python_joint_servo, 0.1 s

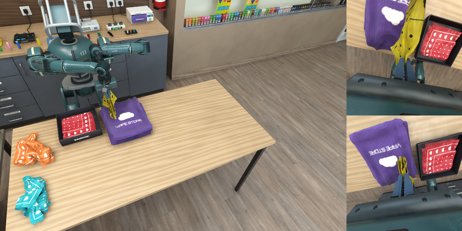R joints 113 -18 -101 38 -57 100 57, 478 120 273, -10 -1 -99, -1 -100 1, 4. L joints 114 41 -83 127 112 -97 87, 323 123 269, 11 0 -99, -1 -100 0, 4. Torso joints 353. Base. Camera 1472 21 1102, -61 34 -72, 43 90 6
right.servo_j([1.976, -0.317, -1.770, 0.665, -0.997, 1.741, 0.989])
right.gripper.move(0.004)
left.servo_j([1.984, 0.721, -1.441, 2.213, 1.952, -1.694, 1.523])
left.gripper.move(0.004)
torso.move(0.353)
base.move(0.000, 0.000, 0.000)

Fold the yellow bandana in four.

right.servo_j([1.976, -0.318, -1.770, 0.663, -0.997, 1.742, 0.989])
right.gripper.move(0.000)
left.servo_j([1.984, 0.722, -1.440, 2.214, 1.953, -1.694, 1.522])
left.gripper.move(0.006)
base.move(-0.001, -0.011, 0.000)
